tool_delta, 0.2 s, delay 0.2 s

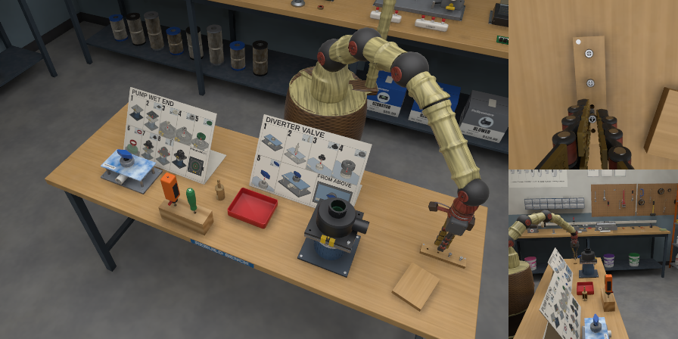R 619 1196 771, -1 100 0, -43 0 -90, 7. Base. Camera 1259, -1 72 69, 100 2 0

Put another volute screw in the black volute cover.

R472504409500500504493 B500500500
